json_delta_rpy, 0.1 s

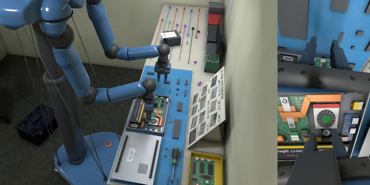R 443 -82 64, 0 0 -100, 16 -99 0, 34. L 476 216 91, 0 0 -100, 100 0 0, 32. Base. Camera 624 -1194 1259, -15 73 -67, 98 20 -1

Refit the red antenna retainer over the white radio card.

{"right": {"position": {"x": 22.7, "y": 4.1, "z": 1.0}, "rotation": {"roll": -0.2, "pitch": -0.1, "yaw": 5.5}, "grip": 0.16}}
